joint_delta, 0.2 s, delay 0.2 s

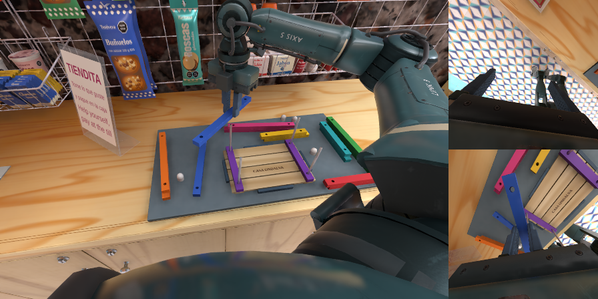R joints 93 61 -81 104 -87 100 112, 449 -303 178, 2 0 -100, -93 -37 -2, 19. L joints -18 127 28 86 125 -97 13, 420 419 336, 0 0 -100, 0 -100 0, 110. Torso joints 397. Base. Head -34 46. Camera 97 -45 473, 58 -39 -71, -56 -83 0

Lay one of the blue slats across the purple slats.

R484658513558501499745481 L500500500500500500500500 B500500500
